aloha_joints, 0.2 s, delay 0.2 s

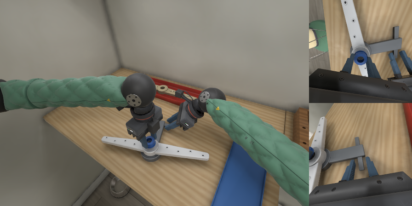R joints 49 27 -67 84 -85 63 -65, 767 54 19, -18 70 -69, 97 26 0, 32. L joints 53 36 -74 115 -120 95 152, 627 60 75, 0 -1 -100, 98 -19 0, 35. Torso joints 840. Camera 388 -148 499, 63 44 -64, 50 -86 -10
[0.918, 0.622, -1.288, 2.002, -2.098, 1.663, 2.657, 0.32, 0.853, 0.469, -1.171, 1.468, -1.488, 1.101, -1.143, 0.29, 0.840]

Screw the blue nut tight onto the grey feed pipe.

[0.913, 0.622, -1.291, 1.998, -2.104, 1.659, 2.656, 0.00, 0.854, 0.468, -1.171, 1.465, -1.488, 1.101, -1.143, 0.29, 0.840]
